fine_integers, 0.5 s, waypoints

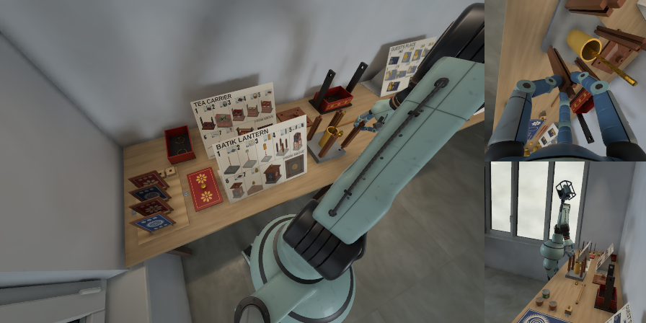R 197 -556 1024, 31 -5 -95, 93 -20 31, 19, tips 0 -15 146, 18 9 152, -16 8 151. Base. Head -32 57. Camera 28 173 1550, 46 -29 -84, -53 -85 0
19747,-55601,102384,22386,18187,3066,1865,0,-1489,14613,1753,867,15150,-1575,767,15065,0,0,0,-5590,10002

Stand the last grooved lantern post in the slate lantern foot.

20074,-55678,101251,22385,18187,3070,381,0,-1005,14396,621,477,14756,-420,274,14625,10,1,0,-5573,9990
